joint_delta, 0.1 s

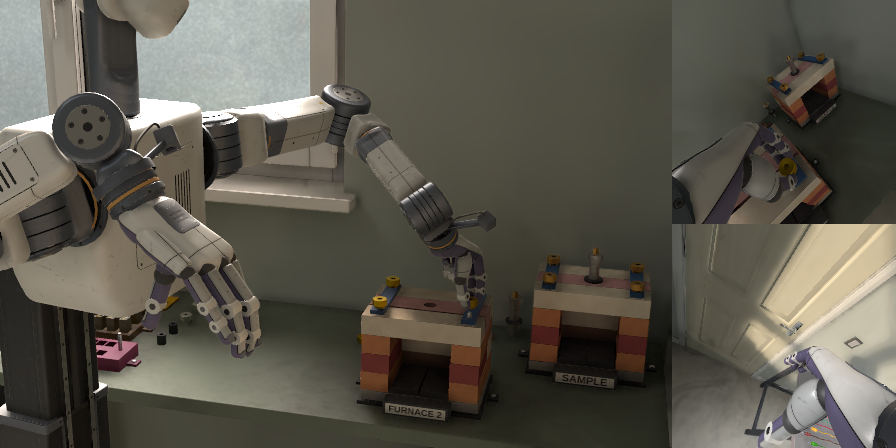R joints 108 89 -74 125 -92 88 -145, 420 -380 491, 0 0 -100, 100 0 0, 96, tips 15 -12 123, 21 106 124, 4 106 125, -13 107 122, -28 104 102. L joints 96 77 -116 118 47 -89 135, 458 467 224, 16 -1 -99, -10 -99 0, 19, tips 15 -29 125, 24 -64 126, 5 -64 125, -10 -42 56, -22 -42 51. Torso joints 820. Base. Camera 929 -1181 896, -39 87 -30, 91 41 0

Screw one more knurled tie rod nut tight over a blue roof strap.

R500499500500500500500500t500500500 L497500499498499503501485t503478493i498513496m500509497r500500500l500500500 B500500500
